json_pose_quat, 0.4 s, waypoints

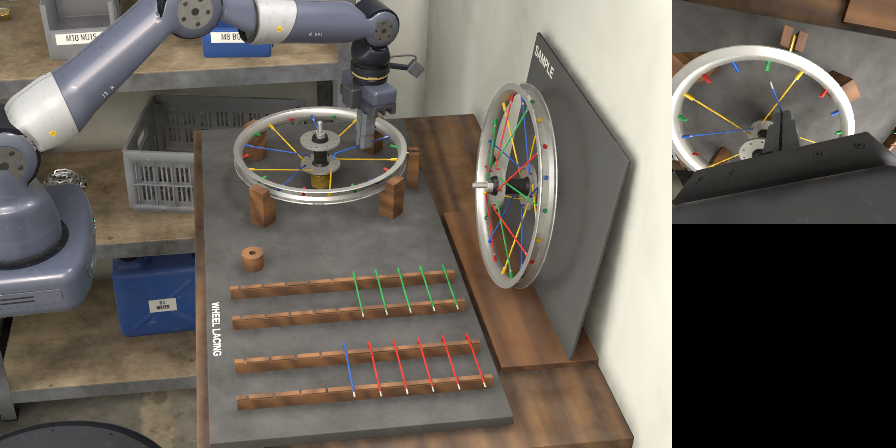R 666 155 125, -7 -2 -100, 37 -93 0, 1. Base. Camera 334 -1432 1036, 14 82 -56, 98 -17 0
{"arm": {"position": [0.666, 0.155, 0.125], "rotation": [0.005, 0.982, 0.187, -0.035], "gripper": 0.001}, "base": [0.000, 0.000, 0.000]}

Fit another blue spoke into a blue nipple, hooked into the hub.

{"arm": {"position": [0.670, 0.169, 0.103], "rotation": [0.006, 0.978, 0.205, -0.032], "gripper": 0.000}}
